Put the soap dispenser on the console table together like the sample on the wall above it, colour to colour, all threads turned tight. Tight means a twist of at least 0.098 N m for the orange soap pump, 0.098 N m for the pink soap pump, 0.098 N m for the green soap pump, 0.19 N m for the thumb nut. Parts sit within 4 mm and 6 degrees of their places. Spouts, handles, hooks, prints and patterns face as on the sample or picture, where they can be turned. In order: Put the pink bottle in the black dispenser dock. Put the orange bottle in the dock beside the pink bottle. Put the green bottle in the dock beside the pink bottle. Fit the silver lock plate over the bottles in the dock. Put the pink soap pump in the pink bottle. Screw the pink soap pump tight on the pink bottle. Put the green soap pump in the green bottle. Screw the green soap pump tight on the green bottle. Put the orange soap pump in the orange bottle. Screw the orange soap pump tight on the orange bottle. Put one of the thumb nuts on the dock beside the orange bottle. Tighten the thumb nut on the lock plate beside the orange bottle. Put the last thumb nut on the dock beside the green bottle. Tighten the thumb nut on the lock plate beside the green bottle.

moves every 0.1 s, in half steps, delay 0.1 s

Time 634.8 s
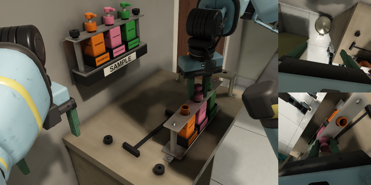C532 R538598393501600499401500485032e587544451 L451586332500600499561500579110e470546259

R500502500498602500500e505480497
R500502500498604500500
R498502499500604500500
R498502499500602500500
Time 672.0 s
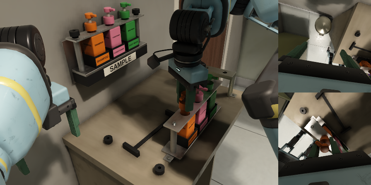C532 R526595378501600500464501593032e572536439 L451586332500600500561500579110e470546259

R500512500
R500506500498498500500
R500504500498494500500
R500504498500486500500
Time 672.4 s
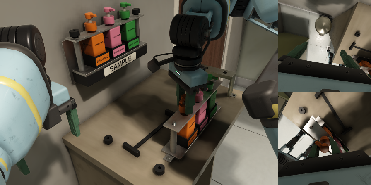C532 R526597378501600499464501593032e572538439 L451586332500600500561500579110e470546259

R500504498500482500500
R500504500500486500500
hold
hold
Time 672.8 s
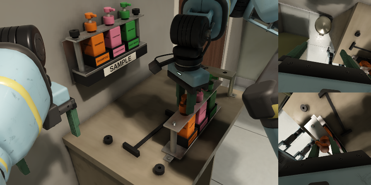C532 R526597378501600499455501589032e572538439 L451586332500600500561500579110e470546259

R498504500500540500500e504488499
R498504500500584500500
R500504502500604500500
R500502502500606500500e507474494
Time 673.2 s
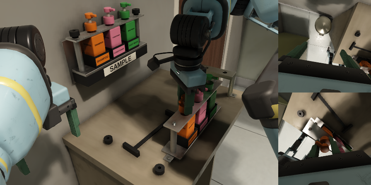C532 R526597378500600499484501599032e573536439 L451586332500600500561500579110e470546259

R502502501500606500500
R502502501500606500500
R502502501500606500500
R502502501500598498500e505472488
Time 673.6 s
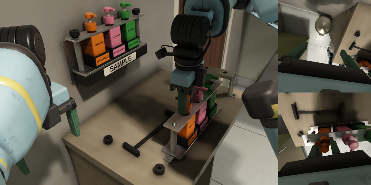C532 R526597378500600499559501581032e574531437 L451586332500600500561500579110e470546259

R500502500500562498500
R500500500500522500531
hold
hold
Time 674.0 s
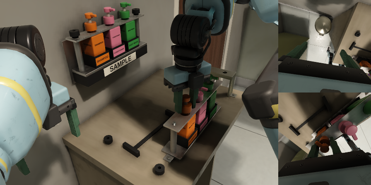C532 R526598378500600499590500544043e575527436 L451586332500600500561500579110e470546259

hold
R500500500500492500500
R500500498500458500500
R499500496500418500500
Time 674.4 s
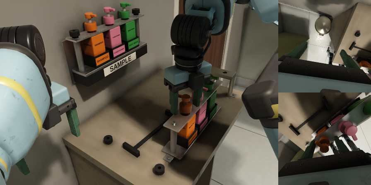C532 R526598378500600499589500546063e575527436 L451586332500600500561500579110e470546259

R500500498500400500500
R500500500500398500500
R500500500500398500500e498520509
R500500500500398500500
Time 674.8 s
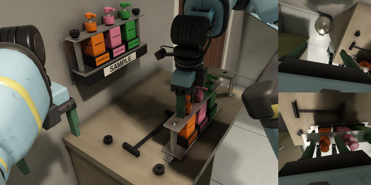C532 R526598378500600499539501592063e573533438 L451586332500600500561500579110e470546259

R500500500500398500500
R500502500500398500500
R500500500500396500500
R500500500500398500500e497518505
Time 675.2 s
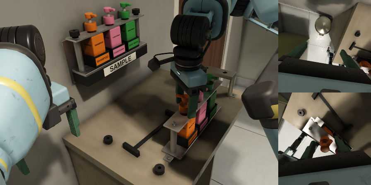C532 R526598378501600499464501593063e572538439 L451586332500600500561500579110e470546259

R500500500500398500500
R500500500500398500500
R500500500500396500500e496514501
R500500500500396500500
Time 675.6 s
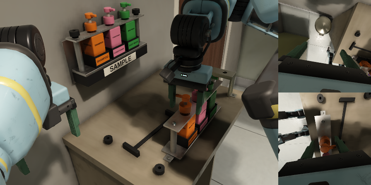C532 R526598378501600499409501541063e571542440 L451586332500600500561500579110e470546259

R500500500500398500500
R500500500500398500500
R500500500500398500500
R500502500500396500500e498510500
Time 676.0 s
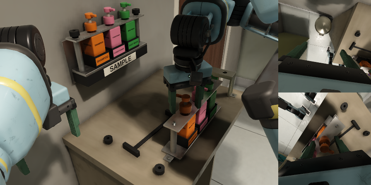C532 R526597378501600499406501465063e570546440 L451586332500600500561500579110e470546259

R500500500500398500500
R500498500500398500488
R500500500500398500500
R500502500500404500500
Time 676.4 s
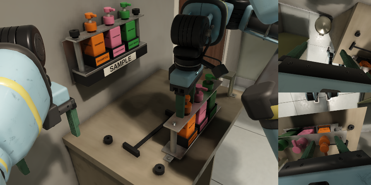C532 R526597378501600500457500409063e570549441 L451586332500600500561500579110e470546259

R500500500500440500500
hold
hold
R500500500500500500478
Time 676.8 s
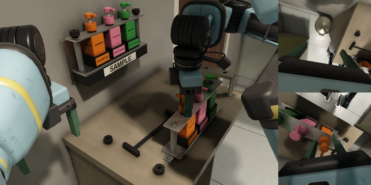C532 R526598378501600499503499400051e569552441 L451586332500600500561500579110e470546259

hold
hold
R500500500500502500494
hold
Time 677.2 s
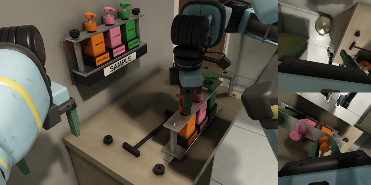C532 R526598378501600499503499400033e569552441 L451586332500600500561500579110e470546259

hold
R498500500500506500500
R498500500500542500500e502486500
R500500500500582500500
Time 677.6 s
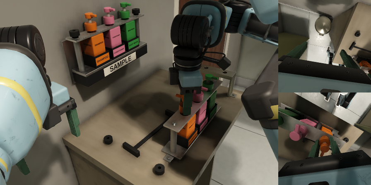C532 R526598378501600499500499400032e569552441 L451586332500600500561500579110e470546259

R500502500500600500500
R500500500500604500500
R500500500500604500500
R500502500500604500500e504482499
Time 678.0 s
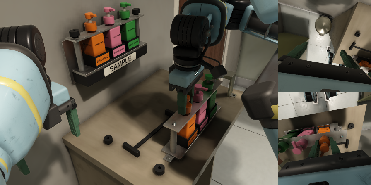C532 R526598378501600499437500423032e570549441 L451586332500600500561500579110e470546259

R500502500500604500500
R500502500500604500500
R500502500500604500500e506480501
R500502500500604500500
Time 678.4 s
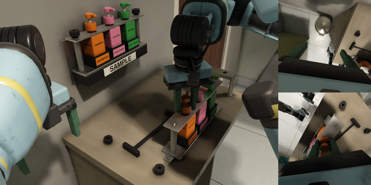C532 R526598378501600499400501490032e571545440 L451586332500600500561500579110e470546259

R500502500500604500500
R500502500500604500500
R500502500500602500500e506480499
R500502500498604500500
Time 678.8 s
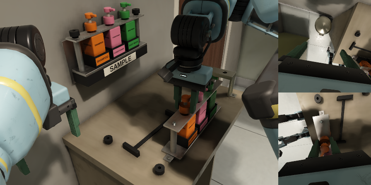C532 R526598378500600499423501563032e572541440 L451586332500600500561500579110e470546259

R500502500498604500500
R500502498498604499500e505476495
R500502498500604498500
R500502498500604500500
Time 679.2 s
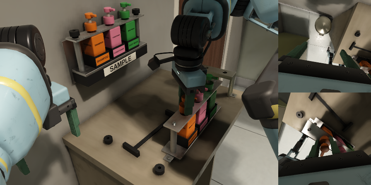C532 R526598378501600499490501599032e573536439 L451586332500600500561500579110e470546259

R500502500498604500500
R500502500498604500500e506476492
R500502498498604500500
R500502498500604500500
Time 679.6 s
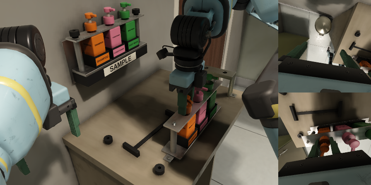C532 R526598378501600499563500577032e574531437 L451586332500600499561500579110e470546259

R500502500500604500500
R498502500498596500500e507472488
R500502500499560502500
R500502500500522502500
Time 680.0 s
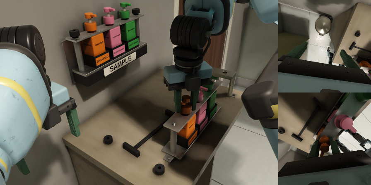C532 R526598378501600499599499512032e575525435 L451586332500600500561500579110e470546259

hold
R498502500
R498502500500498500531
hold
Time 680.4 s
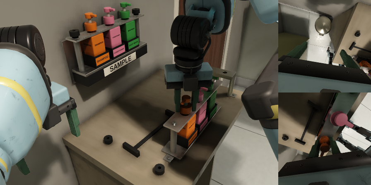C532 R526598378500600499600500502032e575524434 L451586332500600500561500579110e470546259

hold
hold
hold
hold
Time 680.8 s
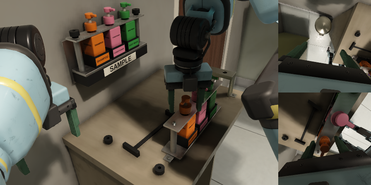C532 R526598378500600499600500502063e575524434 L451586332500600500561500579110e470546259

R500500500500492500500
R500500500500456500500
R500500500500418500500
R500500500498400500500
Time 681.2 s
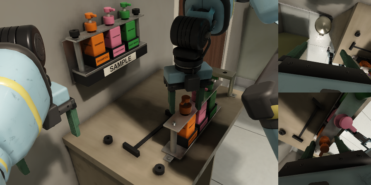C532 R526598378500600499597500525063e575525435 L451586332500600500561500579110e470546259

R500500500500396500500
R500500500500394500500
R500500500500394502500e496522507
R500500500500396502500
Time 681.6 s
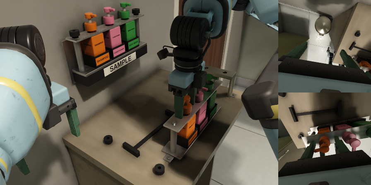C532 R526598378501600499551501586063e573532438 L451586332500600500561500579110e470546259

R500500500500396500500
R500500500500396500500
R500500500500396500500e497516505
R502500500500396500500
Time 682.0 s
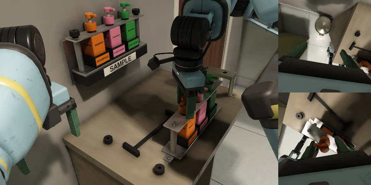C532 R526598378500600499474501597063e572537439 L451586332500600500561500579110e470546259

R500500500500394500500
R500500500500396500500
R500500500500396500500
R500500500500394500500e497518503
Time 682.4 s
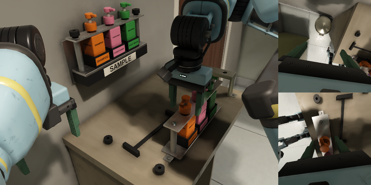C532 R526598378501600499413501550063e572542440 L451586332500600500561500579110e470546259

R498500500500396500500
R500500500500396500500
R500500500500396500500e496516501
R500500500500396500500
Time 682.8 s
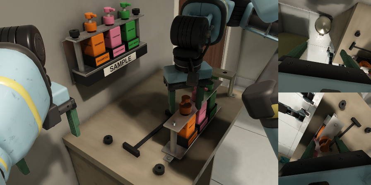C532 R526598378501600499404501473063e571546440 L451586332500600500561500579110e470546259

R500500498500394502500
R500500498500394502500e496514501
R500500500500396500500
R500500500500396500500e498512500
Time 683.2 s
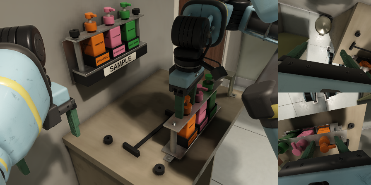C532 R526598378500600500452500412063e570550441 L451586332500600499561500579110e470546259

R498500500500396500487
R500500500500396500500
R500500500500402500500e498508499
R500500500500438500500
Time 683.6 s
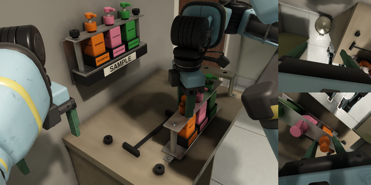C532 R526598378500600499528499404050e569553441 L451586332500600500561500579110e470546259

hold
hold
R500500500500500500478
hold
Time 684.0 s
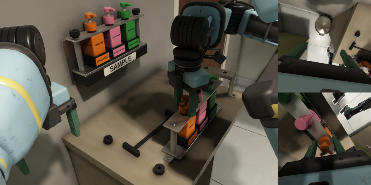C532 R526598378501600499544499410049e569553441 L451586332500600500561500579110e470546259

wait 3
R500500500500500500494
hold
hold
R500500500500544500500
R500500500500588500500
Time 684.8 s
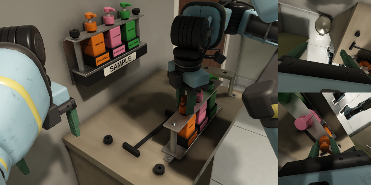C532 R526598378501600499545499411032e569553441 L451586332500600500561500579110e470546259

R500502500500602500500
R500502500500602500500e502484500
R500502500500602500500
R500502500500604498500
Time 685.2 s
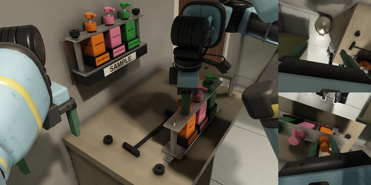C532 R526598378500600499476499403032e570551441 L451586332500600500561500579110e470546259

R500502500500604498500
R502502500500604500500e504480499
R502502500500604500500
R500502500498602499500
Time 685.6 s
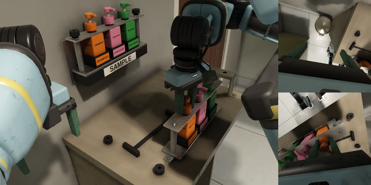C532 R526598378500600500414500449032e570547441 L451586332500600500561500579110e470546259

R500502500498602499500e504486499
R500502498500604498500
R501502498500604500500
R501502498500604500500
